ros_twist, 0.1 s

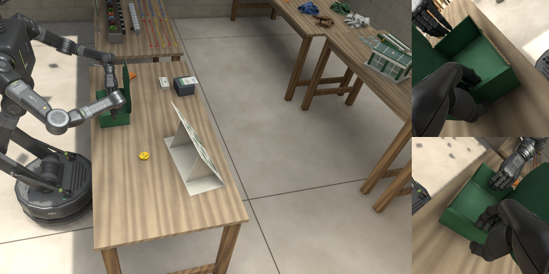R 459 -132 99, -4 1 -100, -15 99 1, 30, tips 15 24 124, 21 69 125, 4 70 126, -12 70 122, -27 72 110. L 425 131 44, -5 -1 -100, -7 100 -1, 25, tips 15 -31 123, 21 -72 125, 4 -72 125, -13 -70 121, -28 -68 109. Base. Camera 597 -1569 1324, 20 69 -70, 98 -19 9

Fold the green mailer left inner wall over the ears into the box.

right_twist: {linear: {x: 0.009, y: 0.008, z: 0.041}, angular: {x: 0.09, y: -0.05, z: 0.01}}
right_gripper: {position: 0.033}
right_thumb: {thumb_x: 0.000, thumb_y: 0.000, thumb_z: 0.000}
right_index: {index_x: 0.000, index_y: 0.000, index_z: 0.000}
right_middle: {middle_x: 0.001, middle_y: -0.011, middle_z: 0.002}
right_ring: {ring_x: 0.000, ring_y: 0.000, ring_z: 0.000}
right_little: {little_x: 0.000, little_y: 0.000, little_z: 0.000}
left_twist: {linear: {x: 0.001, y: -0.008, z: -0.006}, angular: {x: 0.00, y: 0.00, z: 0.00}}
left_gripper: {position: 0.006}
left_thumb: {thumb_x: 0.005, thumb_y: -0.016, thumb_z: -0.004}
left_index: {index_x: 0.000, index_y: 0.019, index_z: -0.001}
left_middle: {middle_x: 0.000, middle_y: 0.016, middle_z: 0.003}
left_ring: {ring_x: 0.000, ring_y: 0.000, ring_z: 0.000}
left_little: {little_x: 0.000, little_y: 0.000, little_z: 0.000}
cmd_vel: {linear: {x: 0.000, y: 0.000}, angular: {z: 0.00}}
